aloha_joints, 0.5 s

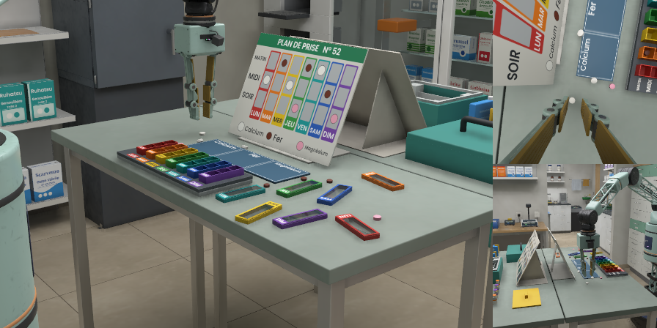R joints -33 67 58 0 57 123, 881 557 76, -2 -1 -100, -100 0 2, 32. Torso joints 262. Base. Camera -242 -1112 546, 58 76 -30, 79 -61 -1
[-0.579, 1.163, 1.016, -0.001, 0.987, 2.150, 0.18, 0.262, 0.000, 0.000, 0.000]

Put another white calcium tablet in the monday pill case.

[-0.580, 1.168, 1.022, 0.001, 0.951, 2.150, 0.18, 0.262, 0.000, 0.000, 0.000]
